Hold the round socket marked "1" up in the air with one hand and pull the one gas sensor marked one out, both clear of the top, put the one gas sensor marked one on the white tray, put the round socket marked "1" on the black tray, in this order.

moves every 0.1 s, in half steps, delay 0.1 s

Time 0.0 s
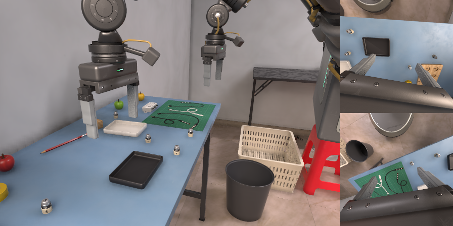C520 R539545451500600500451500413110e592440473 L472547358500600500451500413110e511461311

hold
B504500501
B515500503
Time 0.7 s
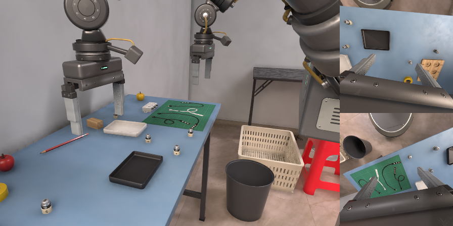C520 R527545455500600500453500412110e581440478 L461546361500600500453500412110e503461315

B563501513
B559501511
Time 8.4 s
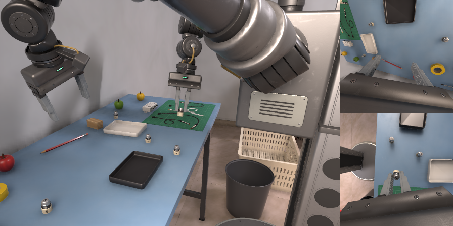C520 R509567436486595472401487503018e526466507 L440545384506591542444537426083e477473306

R450468491460500519500 L530492544540514498500
R450466489462500518500 L530492544540516496495
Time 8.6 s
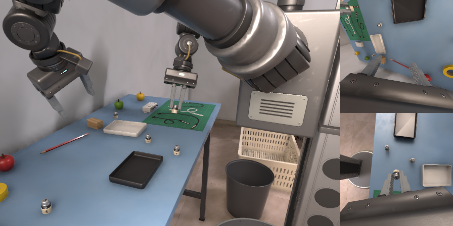C520 R504564435481589459402481505018e528470516 L443544389508584553440547435077e478477302

R450466489462500518500 L530490544540516498500
R450466491460500519500 L530490544542516497494
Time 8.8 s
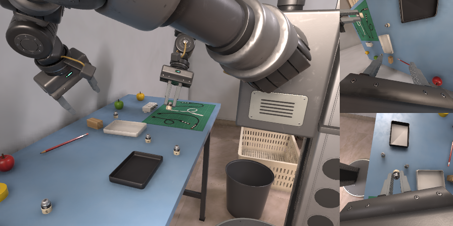C520 R499561434476582448403476508018e530476524 L446544393512577563437555445072e478482298

R451466493460500519500 L530490544542514497500
R451464493460500519500 L530490544540516496494e498530490
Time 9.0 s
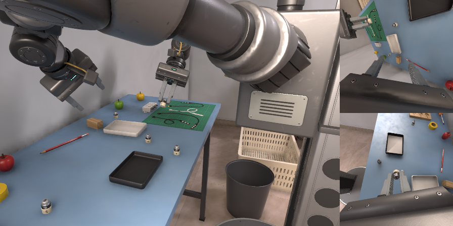C520 R494557433471573438405471511018e532482531 L448542397516567572435562456066e478487296

R449464494460500519500 L531488546540516496500e494516501
R452464495460500519500 L530488544540516498494e491506508
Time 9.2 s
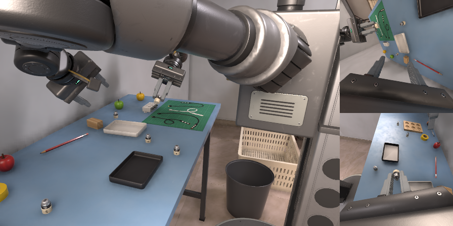C520 R489554432467563430407467515018e534490537 L451542402520557580434568468060e478490295

R452462495460500519500 L530490544540514498500e485508515
R454462494462500518500 L530490544540514498495e476512526
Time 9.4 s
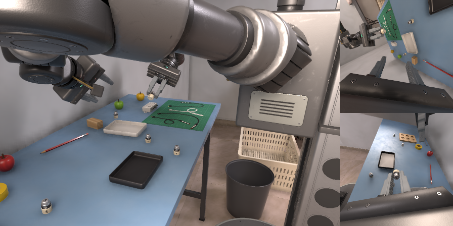C520 R484550431463551422409464519018e536498541 L454540406526546585433572481055e477491296

R452462495460500519500 L531490546541516495500e467516536
R453462496460502519500 L529490548541516495495e460518548
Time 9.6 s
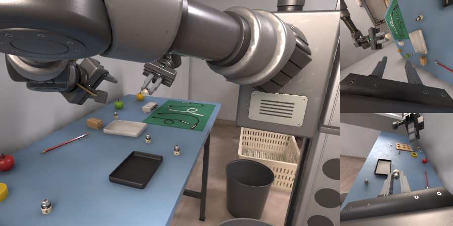C520 R480547431461538416411461524018e537505543 L457539410530534589433574494050e475492298

R454464498462502518500 L528492549540514496500e454524559
R458464498464500518500 L528492549539514499497e451516573
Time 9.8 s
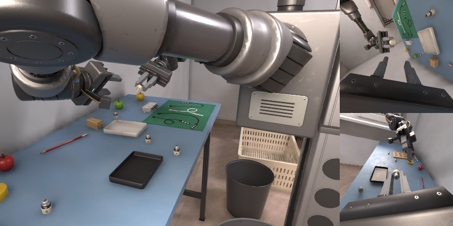C520 R475543430459524412414459529018e537513543 L460538415535522591434574508045e471493302

R466470497470500515500 L524494540532512497500e456502580
R475478498479500511500 L516494528522508499500e463488577
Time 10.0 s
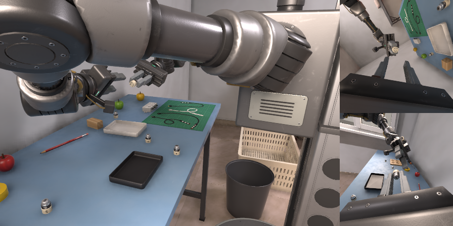C520 R471539430457511410416458535018e537519543 L462537420540510591435573521042e467495309

L510496513513504499500e479490548
R497494499494500502500
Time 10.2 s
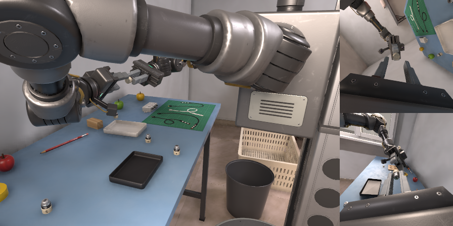C520 R468537430457502410418458538018e537524542 L464537423543502590436571528042e463494316

L502500499
hold
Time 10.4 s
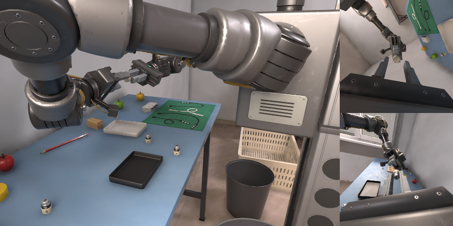C520 R468537430457500410418458539018e537525541 L465536423543500590436571531042e462493319

hold
L506500513500500500496
